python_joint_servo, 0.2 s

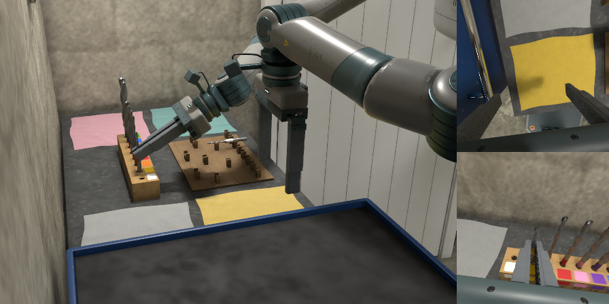R joints 57 13 -86 77 0 -51 78, 812 36 891, 83 22 -51, 26 -97 0, 9. L joints 54 47 -60 115 69 -101 74, 531 263 954, 0 0 -100, 25 -97 0, 128. Torso joints 816. Camera 656 1120 1378, -4 -91 -41, -100 4 -1
right.servo_j([1.000, 0.234, -1.501, 1.338, 0.000, -0.882, 1.368])
right.gripper.move(0.009)
left.servo_j([0.939, 0.823, -1.046, 2.014, 1.202, -1.767, 1.293])
left.gripper.move(0.128)
torso.move(0.816)

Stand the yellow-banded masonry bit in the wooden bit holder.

right.servo_j([0.990, 0.229, -1.499, 1.320, -0.012, -0.868, 1.373])
right.gripper.move(0.000)
